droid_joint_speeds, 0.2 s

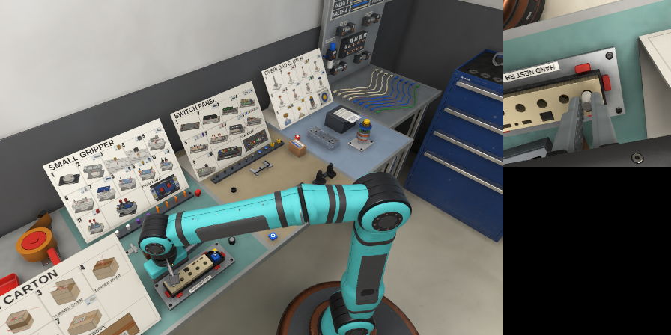R joints -55 1 104 0 76 51, 399 492 66, 0 0 -100, -8 100 0, 11. Base. Camera -146 615 975, 59 -45 -67, -61 -80 0

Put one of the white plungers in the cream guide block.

[0.00, 0.00, 0.04, 0.00, -0.04, 0.00, 1.00, 0.000, 0.000, 0.00]
